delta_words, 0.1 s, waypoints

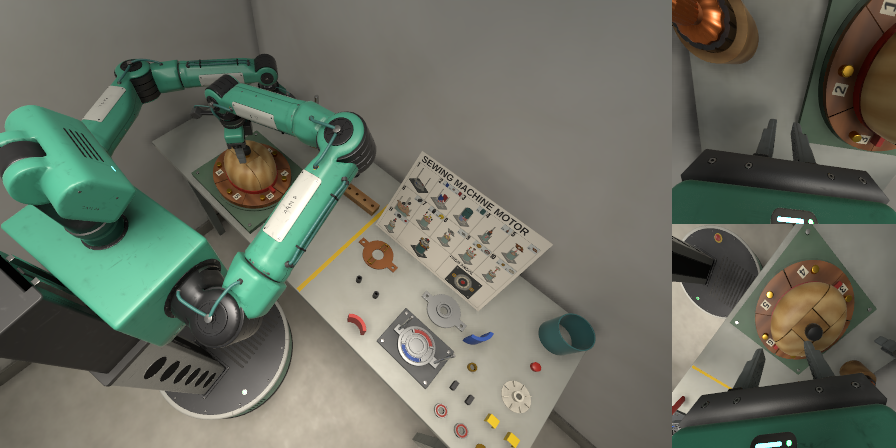R -247 790 667, 0 100 0, -14 0 99, 58. L -191 914 923, -1 100 0, -70 0 -71, 22. Base. Camera 1015, 4 88 47, 100 -4 0

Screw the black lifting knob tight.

R right 8 up 38 near 60 tipaway 0 L right 0 tipaway 0 B500500500
